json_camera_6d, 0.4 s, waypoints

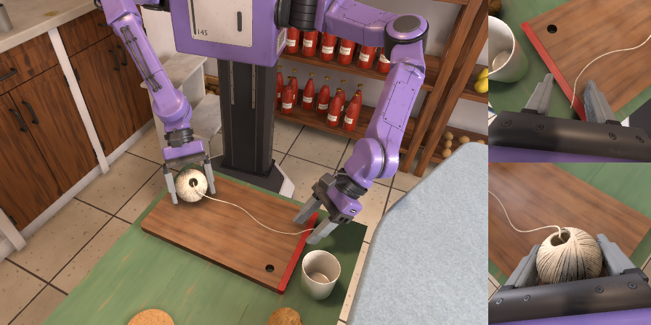R -122 74 861, 22 97 7, -94 23 -24, 81. L 136 144 780, -57 73 38, -36 -64 68, 48. Camera 686, -1 -73 -69
{"right": {"position": [-0.122, 0.074, 0.861], "rotation": [0.249, 0.014, -0.968, -0.942, 0.235, -0.239], "gripper": 0.081}, "left": {"position": [0.136, 0.144, 0.780], "rotation": [-0.738, -0.255, -0.624, -0.358, -0.636, 0.683], "gripper": 0.048}}

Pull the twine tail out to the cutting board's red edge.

{"right": {"position": [-0.122, 0.074, 0.861], "rotation": [0.247, 0.014, -0.969, -0.943, 0.235, -0.237], "gripper": 0.078}, "left": {"position": [0.141, 0.110, 0.752], "rotation": [-0.738, -0.255, -0.624, -0.358, -0.636, 0.683], "gripper": 0.048}}
